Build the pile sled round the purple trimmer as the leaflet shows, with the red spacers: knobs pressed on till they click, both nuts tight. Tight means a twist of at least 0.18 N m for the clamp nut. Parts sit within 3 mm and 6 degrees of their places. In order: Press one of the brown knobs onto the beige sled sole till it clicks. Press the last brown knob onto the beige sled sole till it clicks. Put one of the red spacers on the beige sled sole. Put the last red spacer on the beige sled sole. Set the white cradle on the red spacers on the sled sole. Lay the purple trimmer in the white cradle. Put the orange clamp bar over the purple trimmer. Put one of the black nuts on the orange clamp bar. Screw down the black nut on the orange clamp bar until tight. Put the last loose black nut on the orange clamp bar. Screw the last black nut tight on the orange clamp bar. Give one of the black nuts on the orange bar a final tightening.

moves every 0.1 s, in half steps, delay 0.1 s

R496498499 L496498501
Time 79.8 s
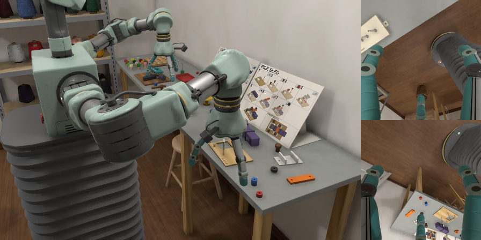C526 R520610416500600500460500591142t500418647i571541647m429541647e469560368 L477608594500600500541500409142t500582647i571459647m429459647e419566631

B501501497
B504505489
B509511477
B513517464
B518522452
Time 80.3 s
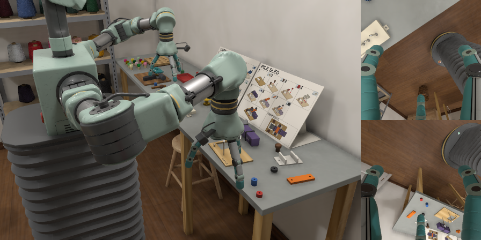C526 R517610413500600500465499594142t500418647i571541647m429541647e463560369 L483608594500600500535500406142t500582647i571459647m429459647e427566634

B522526442
B526530433
B528533426
B531535420
B533537416
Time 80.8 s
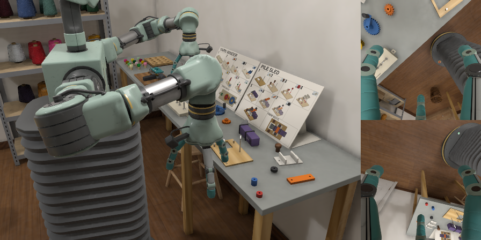C526 R502610406500600500487500599142t500418647i571541647m429541647e439560375 L511608590500600500513500401142t500582647i571459647m429459647e466566641

B534538414
B533538414
B533536415
B531535419
B529533424
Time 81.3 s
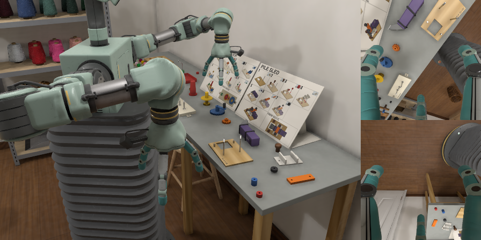C526 R481610403500600500517500599142t500418647i571541647m429541647e412560391 L543608576500600500484500401142t500582647i571459647m429459647e514566637

B526530432
L496496499 B523526441
B518522451
B514518462
B509512474
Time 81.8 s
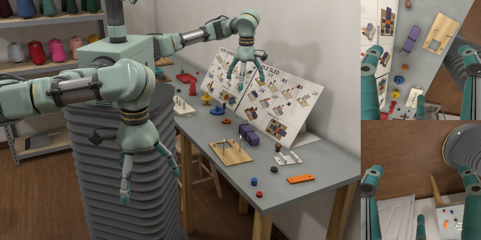C526 R468610403500600500535500594142t500418647i571541647m429541647e397561405 L562608561499600500465500406142t500582647i571459647m429459647e545566627

B505506487
hold
hold
hold
hold
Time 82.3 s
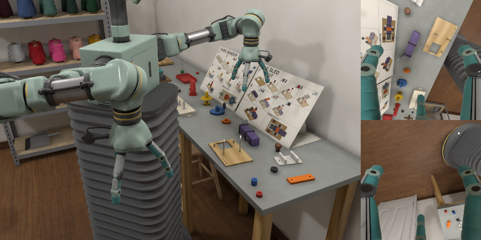C526 R465610403500600500537500593142t500418647i571541647m429541647e396561407 L563608559500600500463500407142t500582647i571459647m429459647e549566626

hold
hold
hold
hold
L490502516500498500500t500498500i498501500m502501500
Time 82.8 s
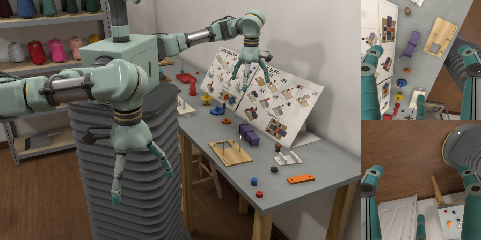C526 R466610403500600500537500593142t500418647i571541647m429541647e396560407 L564608559500600500463500407142t500582647i571459647m429459647e549566626

L481506533500494500500t500490500i491505500m509505500
L464516566500490500500t500488500i490506500m510506500
L448522594500486500500t500489500i490506500m510506500
L434530617500482500500t500493500i491505500m509505500
L425532630500478500500t500494500i490506500m510506500
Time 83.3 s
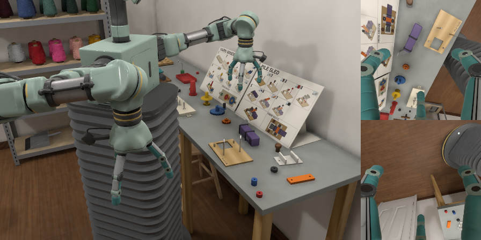C526 R466610403500600500537500593142t500418647i571541647m429541647e396561407 L557611571500600500469500405119t500568647i558466647m442466647e543569638

L423536635500478500500t500495500i490506500m510506500
L422536638500478500500t500494500i490506500m510505500
L423536635500478500500t500493500i490506500m510506500
L423534635501476502500t500492500i490506500m510506500
L421534636501476502500t500492500i490506500m510506500
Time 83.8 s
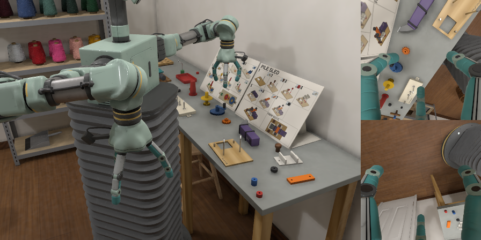C526 R466610403500600500537500593142t500418647i571541647m429541647e396560407 L543619597501600500484500401089t500558647i543475647m457475647e523575663

L421534636501478502500t500492500i490506500m510506500
L421536636500478500500t500491500i489506500m510506500
L421536636500478500500t500491500i489506500m511506500
L421536636500478500500t500489500i495503500m505503500
L421534636502478499500t500488500i495503500m505503500e302506543
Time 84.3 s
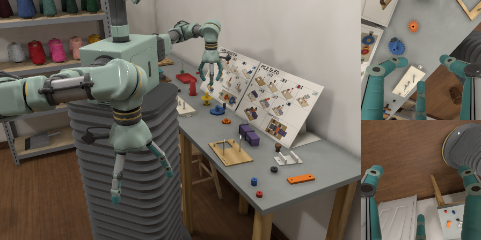C526 R466610403500600500537500593142t500418647i571541647m429541647e396560407 L528626624500600499499499400059t500544647i529483647m471483647e488578681

L421534636502478499500t500488500m503502500e306506523
L423534635502476499500t500497499i495503499m505503499
L423536635501476502500t500489497i484509494m517510494
L423536635501476502500t500497499i497502499m503502499
L421536636500478500500t500488497i489506495m511506495e351496471
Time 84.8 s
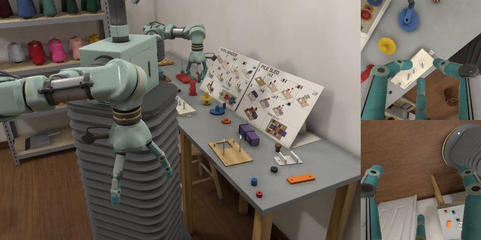C526 R465610403500600500537500593142t500418647i571541647m429541647e396560407 L513633650500600499515499401032t500530645i518490644m482490644e451578683

L421534636502478499500t500500502i508495503m492495503e366498467
L421534636502478499500e386504464
L421536636502478499500t500504502e405502465
L421536636502478499500i504498501e418506467
L421536636502478499500e434506470
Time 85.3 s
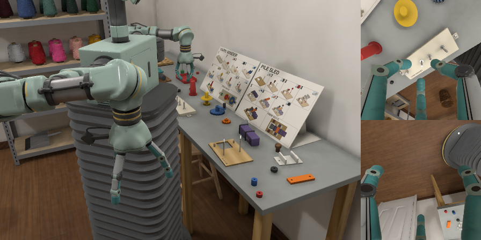C526 R465610403500600500537500593142t500418647i571541647m429541647e396560407 L498641677500600499530499404043t500530647i525485647m475485647e428579677

L421536636502476499500e449508476
L421536636500476500500e465510482
L421536636500476500500e477510488
L422536638502478499500e492514496
Re500500500 L423536635503478501500e502516499
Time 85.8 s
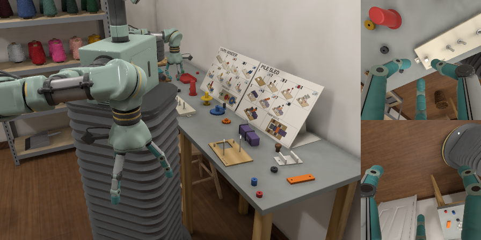C526 R465610403500600500537500593142t500418647i571541647m429541647e396560407 L483648704500600499544499410044t500530647i526485647m474485647e421580673

L423536635503478501500e515520508
L423534635503478501500e524522511
L424534633502478499500
L429532623502480499500
L438528610502482499500
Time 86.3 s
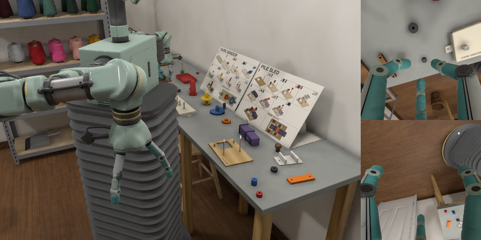C526 R465610404500600500537500593142t500418647i571541647m429541647e396560407 L468655730501600499557499418044t500530647i526485647m474485647e426585676

L453522584503486501500
L470514558503490501500
L483506533
hold
hold
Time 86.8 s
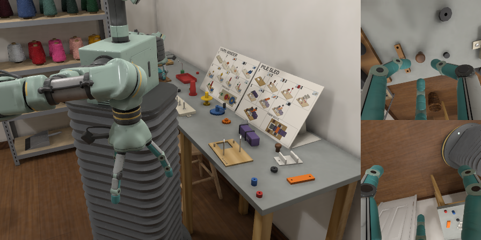C526 R465610404500600500537500593142t500418647i571541647m429541647e396560407 L462658742500600500563500422044t500530647i526485647m474485647e434587679

L500498500500500500500
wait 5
L497496499
hold
hold
hold
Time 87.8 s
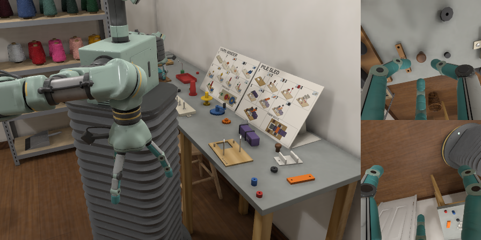C526 R465610404500600500537500593142t500418647i571541647m429541647e396560407 L462658742500600500563500422044t500530647i526485647m474485647e434587679

hold
L500508500
L497520499
L496544499
L494562500
L494572500
L497570499e516556497
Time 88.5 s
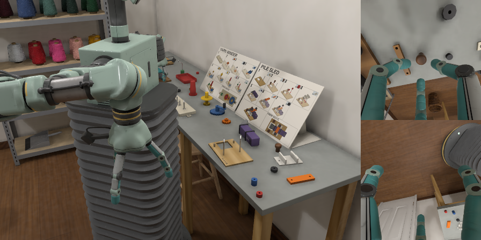C526 R465610404500600500537500593142t500418647i571541647m429541647e396560407 L461665742500600500563500422044t500530647i526485647m474485647e435592679

L497554499e511544495
L500538500
hold
L500508500
hold
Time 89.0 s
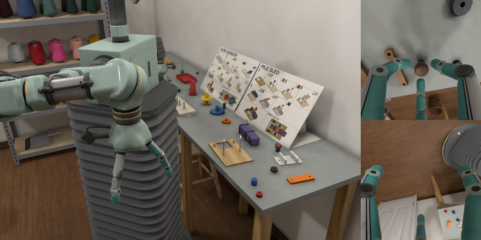C526 R465610404500600500537500593142t500418647i571541647m429541647e396560407 L461675742500600500563500422044t500530647i526485647m474485647e438598678

hold
Lt500496500i496502500m504502500
Lt500488500i489506500m511506500
Lt500488500
Lt500496499i495503498m505503498
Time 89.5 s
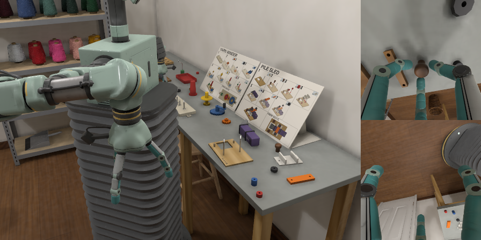C526 R465610404500600500537500593142t500418647i571541647m429541647e396560407 L461675742500600500563500422026t500521647i519489647m482489647e438598678

Lt500490495i487508493m513508493
Lt500484492i480512488m520512488
Lt500480490i476514485m524514485
Lt500480490i476514485m524514485
Li475514485
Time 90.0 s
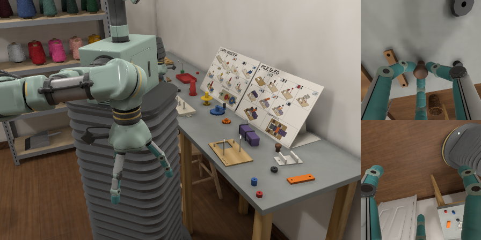C526 R465610404500600500537500593142t500418647i571541647m429541647e396560407 L461675742500600500563500422021t500519646i517491645m484491645e438598678

hold
hold
L499482498
L503466495
L514446479
L529438458
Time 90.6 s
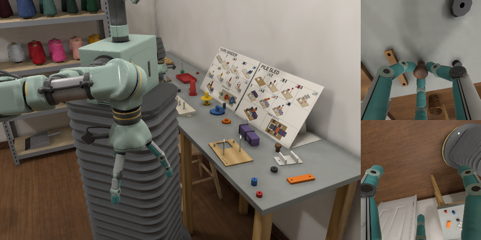C526 R465610404500600500537500593142t500418647i571541647m429541647e396560407 L461672741500600500563500422021t500519646i516491646m484491645e436596678

L552446425
L573464398e446478481
L588480378498500501500e459494483
L595490370e473504487
L597492367e490506495
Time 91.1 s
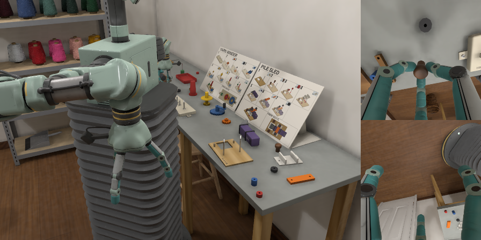C526 R465610403500600500537500593142t500418647i571541647m429541647e396560407 L473664725499600500563501422021t500519646i516491646m484491645e426591675

L597494367e502510499
L597494367498500501500e516514505
L599494366e531516511
L599496366e543518516
L597496367498500501500e557518520
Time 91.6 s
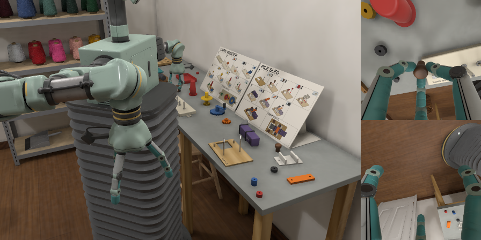C526 R465610403500600500537500593142t500418647i571541647m429541647e396560407 L492663699499600500563501422021t500519646i516491646m484491645e429593676

L597494367e570522522
L597494367e583520524
L594494366498500501500e598520524
L592494364i476515484m524512485e607524521
L585494362
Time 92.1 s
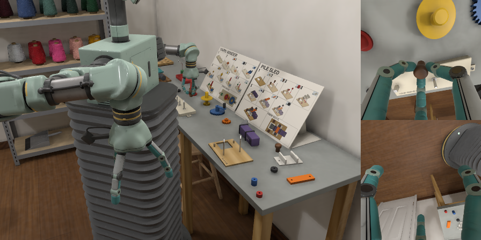C526 R465610403500600500537500593142t500418647i571541647m429541647e396560407 L511663673498600500563501422021t500519646i516491646m484491645e445597680

L580494360498500501500
L570492356
L563492353e645476507
L553492349e659446500
L548492347e679418488
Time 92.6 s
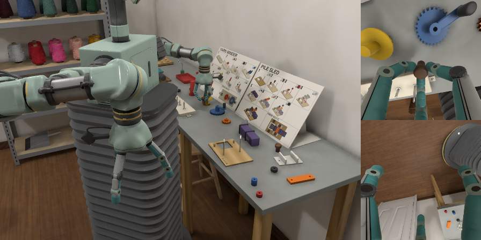C526 R466610403500600500537500593142t500418647i571541647m429541647e396560407 L527662645497600500562501422021t500519646i517491646m484491645e472596682

L546494345e694412469
L545494341496498501500
L544496340
L544496340
L545494341496500501500e677468390
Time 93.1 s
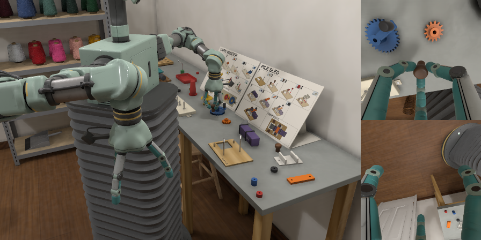C526 R466610403500600500537500593142t500418647i571541647m429541647e396560407 L536661614497600499563501422021t500519646i517491646m484491645e510581672

L545494341
L545494341
L545494341
L545494343498500501500
L543496348
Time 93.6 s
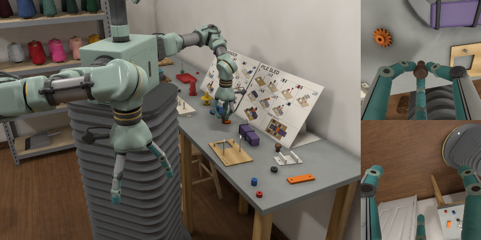C526 R466610403500600500537500593142t500418647i571541647m429541647e396560407 L545661583496600498563501422021t500519646i517491646m484491645e539578647

L536508367
L529522392498500501500e556514392
L519532433
L510532465
hold
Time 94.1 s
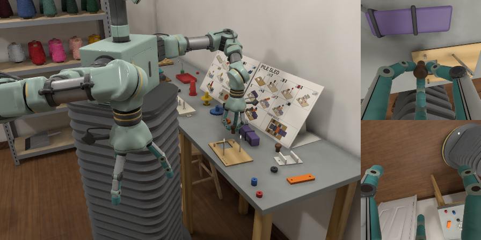C526 R466610403500600500537500593142t500418647i571541647m429541647e396560407 L552664560495600498563502422021t500519646i517491646m484491645e550581627

Lt500480489i476514484m523513486
L499502503
hold
hold
hold
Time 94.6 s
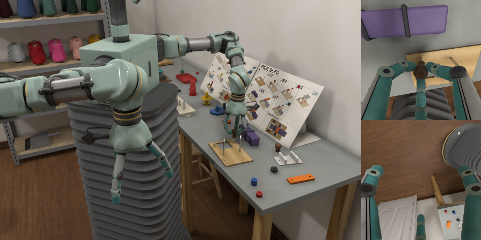C526 R466610403500600500537500593142t500418647i571541647m429541647e396561407 L552666559496600498563501422021t500519645i517491646m484491645e550582626

hold
hold
L497498505
hold
hold
L499498504
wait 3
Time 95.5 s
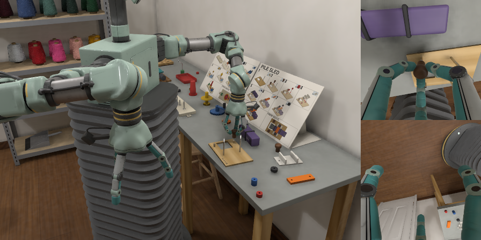C526 R466610403500600500537500593142t500418647i571541647m429541647e396560407 L552666560496600498563501422021t500519645i517491646m484491645e550582627

hold
L498500501
L498502501
L498506501
L498508501503500501500
L498510501
L498512501
L498512501
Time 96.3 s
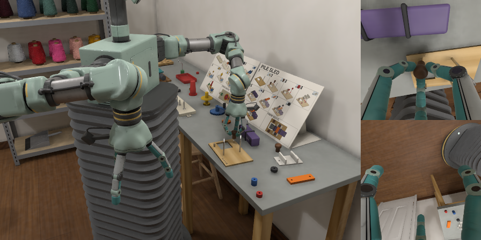C526 R466610403500600500537500593142t500418647i571541647m429541647e396560407 L552668559495600499563502422021t500519645i517491646m484491645e550583625

L498512501
L498512501
L499512503
L499514503
L499514503
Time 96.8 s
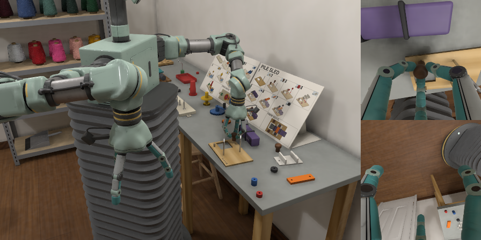C526 R466610403500600500537500593142t500418647i571541647m429541647e396560407 L552671559495600499563502422021t500519645i517491646m484491645e550584625

L499514503
L499512503
L499512503
L499512503
L499512503
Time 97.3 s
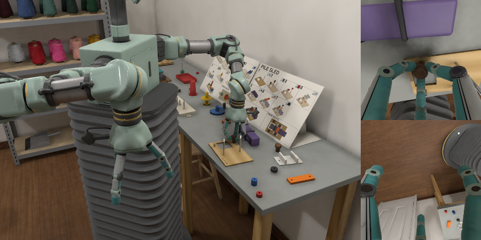C526 R466610403500600500537500593142t500418647i571541647m429541647e396560407 L552673559495600499563502422021t500519645i516491645m484491645e550586624

L499512503
L499498503
hold
hold
hold
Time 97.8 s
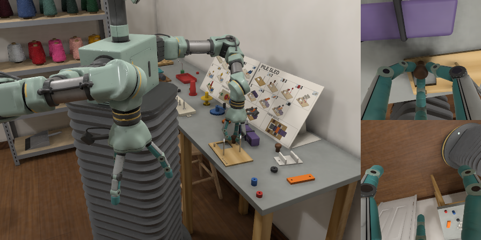C526 R466610403500600500537500593142t500418647i571541647m429541647e396560407 L552674559495600499563502422021t500519645i516491645m484491646e550586624

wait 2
Lt500486494i484510492m516509492
L499498504t500497499i496502499m504502499
Lt500501500i501500500m499500500
Lt500502500i502499500m498499500
Lt500503499i503498499m498498499
Lt500505500i504497500m495497500
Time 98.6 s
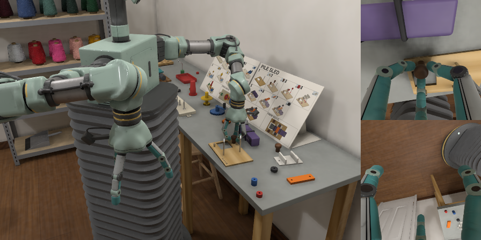C526 R466610403500600500537500593142t500418647i571541647m429541647e396560407 L552673559495600499563502422027t500522646i519490645m481490646e550586624

Lt500506500i505497501m494496500
Lm496497501
hold
hold
L499494503i501499500
L499478503t500500501
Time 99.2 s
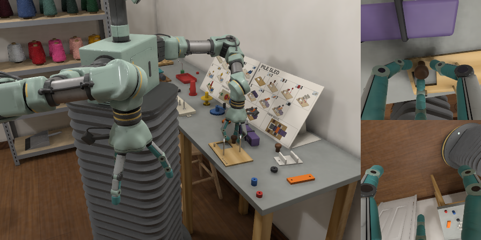C526 R466610403500600500537500593142t500418647i571541647m429541647e396560407 L552673559495600499563502422039t500528646i523487646m476486647e550586624

L503458501500498500500
L510428497500494500500
L522412491500488500500
L547416481502476499500
L575438472501462497500t500502500i502499500m498499500
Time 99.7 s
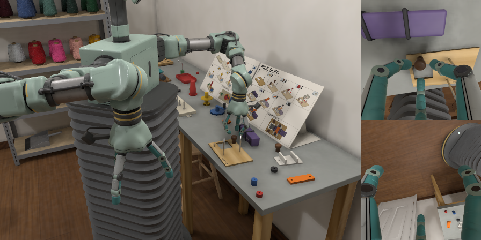C526 R466610403500600500537500593142t500418647i571541647m429541647e396560407 L555662558495600499567502426039t500528647i524486646m476486647e550579625

L605472461503446497500
L627500452503436497500
L641518448503428497500
L645524446503428495500
L636526451502432493500
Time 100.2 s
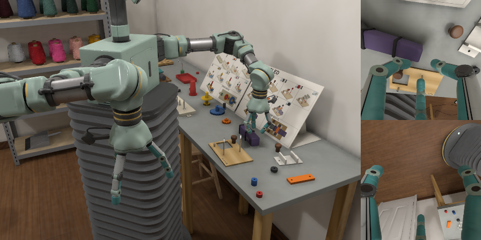C526 R466610403500600500537500593142t500418647i571541647m429541647e396560407 L579660549497600500591503459043t500530647i526485646m474485647e554581611

L617522457502440493500
L587516469500454494500
L559510480501468496500
hold
L514502498499492498500
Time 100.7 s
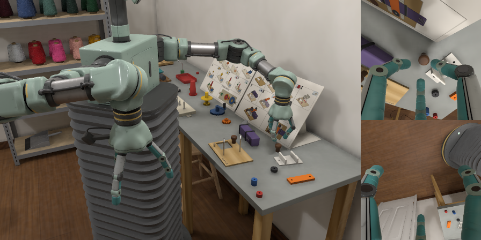C526 R466610403500600500537500593142t500418647i571541647m429541647e396561407 L596664542499600500599501488043t500530647i526485646m474485647e556585597

L503500501
hold
hold
L496512501
L496528501
L496544501
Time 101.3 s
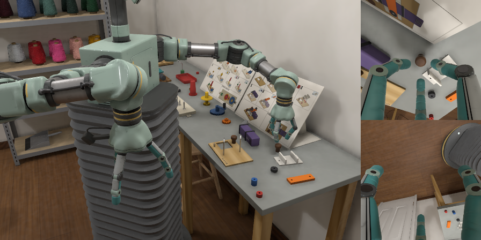C526 R466610403500600500537500593142t500418647i571541647m429541647e396561407 L597665542500600500599500490043t500530647i526485646m474485647e556587596

L499550503
L499544503
L499534503
L499518503
hold
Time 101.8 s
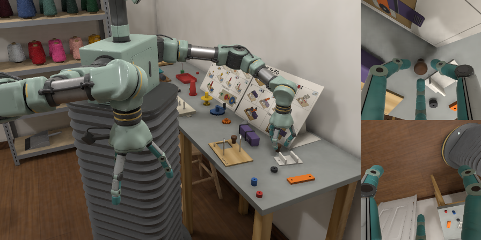C526 R466610403500600500537500593142t500418647i571541647m429541647e396561407 L597674541500600500599500489043t500530647i526485646m474485647e555592595

hold
hold
Lt500491500i493504500m508505500
Lt500487500i490506500m511506500
Li490506500m510506500
Li496503500m505503500
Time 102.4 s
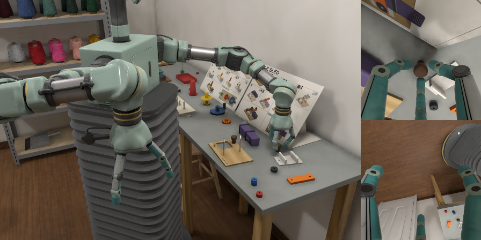C526 R466610403500600500537500593142t500418647i571541647m429541647e396561407 L597674541500600500599500489027t500520647i519488647m481489647e555592595

Lt500496498i497502498m505503497
Lt500490495i489507494m513508493
Lt500486492i483510490m518511489
Lt500486493
Lt500485493i481510490m519511489
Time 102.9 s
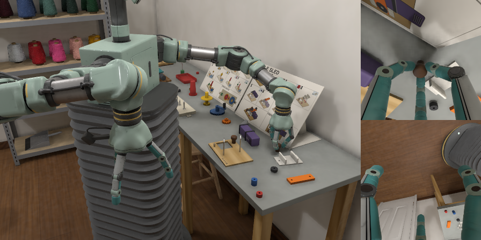C526 R466610403500600500537500593142t500418647i571541647m429541647e396561407 L597674542500600500599500489022t500518646i518490646m483490646e555592595

Lt500483491i478512487m522513486
Lt500482491i477513487m523514486
hold
L499494503
L499484503
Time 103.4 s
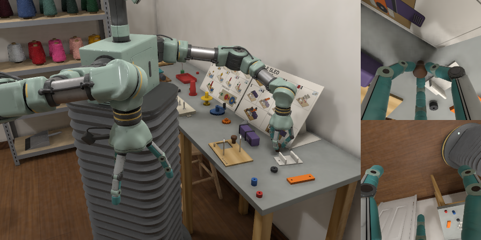C526 R466610403500600500537500593142t500418647i571541647m429541647e396561407 L597674542500600500599500489021t500517646i517490646m483490646e555592595

L495466504
L483442505i479512487m523513486
L465424509
L435420512
L407428517
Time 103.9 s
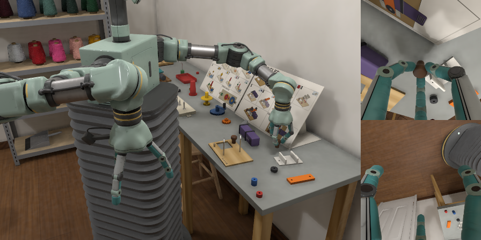C526 R466610403500600500537500593142t500418647i571541647m429541647e396561407 L594666542500600500599500489021t500517646i517490646m484490646e556585600

L379442521
L363452524499500503500
L355458525
L351462526e488476554
L351462526
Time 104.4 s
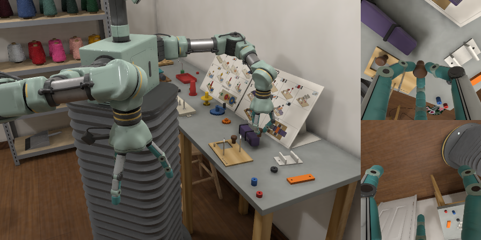C526 R466610403500600500537500593142t500418647i571541647m429541647e396561407 L570655546500600499599500489021t500517646i517490646m484490646e554579614

L351464526
L353466525499500504500
L359472523
L377486522
L397506520
